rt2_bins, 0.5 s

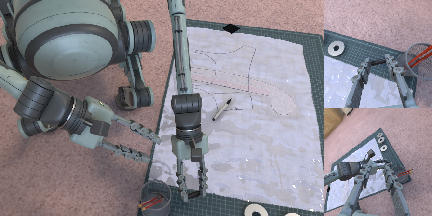R 537 100 288, 26 73 -63, 43 -68 -60, 34. L 587 210 79, 58 -8 -81, -1 -100 9, 40. Camera 860 14 850, -58 21 -79, 33 95 2

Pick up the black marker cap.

0 126 133 121 127 130 128 179 127 132 156 79 136 179 253
